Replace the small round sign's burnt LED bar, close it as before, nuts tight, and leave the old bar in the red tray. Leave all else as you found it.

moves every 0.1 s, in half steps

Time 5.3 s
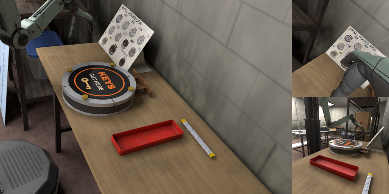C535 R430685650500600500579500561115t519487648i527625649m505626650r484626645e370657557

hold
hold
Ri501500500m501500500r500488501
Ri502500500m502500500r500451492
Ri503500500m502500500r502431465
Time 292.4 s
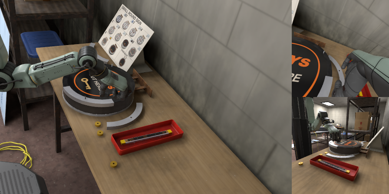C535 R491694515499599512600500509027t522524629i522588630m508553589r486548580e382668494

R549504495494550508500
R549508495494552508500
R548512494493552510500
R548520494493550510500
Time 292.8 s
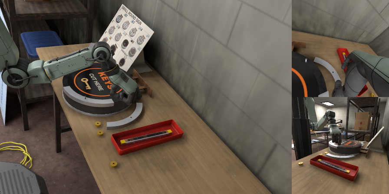C535 R502696514495599509595507470027t522524629i522588630m508553589r486548580e394665499

R547530495493548510500
R543550497494544508500
R537568496496538507500
R521568497498524503500
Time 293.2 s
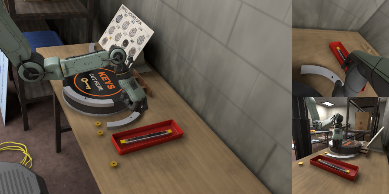C535 R511706513491599508579512440027t522524629i522588630m508553589r486548580e406659503

R507554500499510502500
R500532500
hold
hold
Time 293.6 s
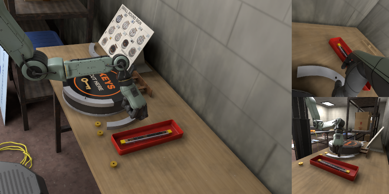C535 R512714512491599508576512436027t522524629i522588630m508553589r486548580e408658504

hold
R498514499500494500500
R497528501498492499500
R499536502
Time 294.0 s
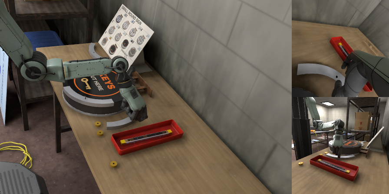C535 R512717512490599507578512439027t522524629i522588630m508553589r486548580e407659504

R501532503501498498500
R500520500
hold
hold
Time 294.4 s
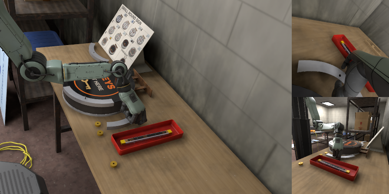C535 R512721512491599507579512440027t522524629i522588630m508553589r486548580e406659503

hold
Rt500504500i500497500
Rt500506499i500495500
Ri500495500
Rt500503500i501495500
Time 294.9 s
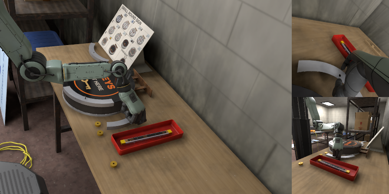C535 R512721512491599507579512439021t522528629i522585630m508553589r486548580e406659503

Ri501495500
Rt500502500i501495500
Rt500502500i500495500
Rt500503500i500495500
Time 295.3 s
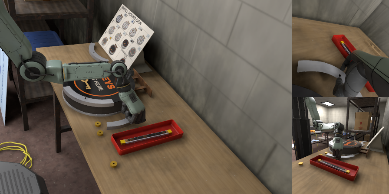C535 R512721512491599507579512440015t522531629i524578630m508553589r486548580e406659503

Rt500499500i500499500
Rt500502498i500497498m500500499r500500498
R500496500m500500497r500500497
R500486500t500504499i500497499m500500496r500500497
R500470500t500504499i500496499m500500496r500501497
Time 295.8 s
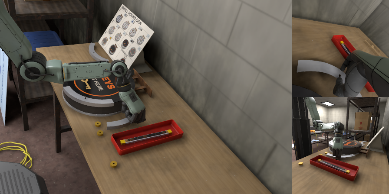C535 R512721512491599507579512440013t522532628i523577630m508553587r486548578e406659503

R500452500t500504499i501495499m500500497r500501497
R500448500t500505498i501494498m500500497r500501497
R500458500t500506497i501493497r500501497
R500474500
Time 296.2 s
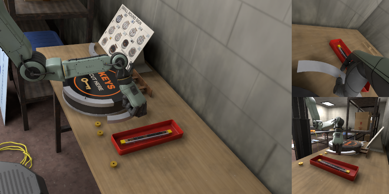C535 R512710512491599507579511440013t522533629i523577631m508553582r486550573e407659503

Rt500507497i501491497m500500498r500500498
R502498501
Rt501508497i502490496m500501497r500501498
hold
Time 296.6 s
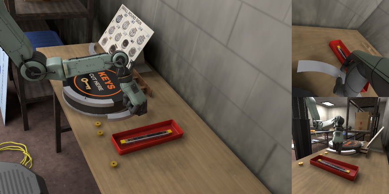C535 R512709513491599507579512439013t522533629i523577631m508553580r486550571e407659504

Rt500510496i502489495m500501498r500501498
R500496500
R500486500t500511495m500500498r500500498
R499474502
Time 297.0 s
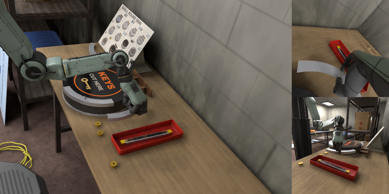C535 R512708513491599507579512439013t522533630i523576631m508554578r486551569e407659504

R497454515500494500500
R498440532499488502500
R495448557499482502500
R494470578500476500500
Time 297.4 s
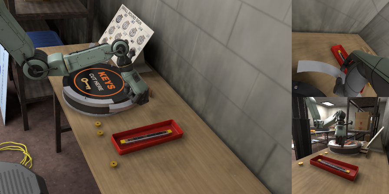C535 R511697520490599506584511446013t522533630i523577631m508554577r486551568e409658506

R493488589500472500500
R492496591499472502500
R491502588499472502500
R494506580500474500500
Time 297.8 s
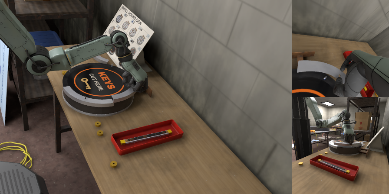C535 R510695537489599503592511462013t522533630i523577631m508554577r486551568e409656512

R495518550503484499500
R498526518503494499500
R499520502
hold
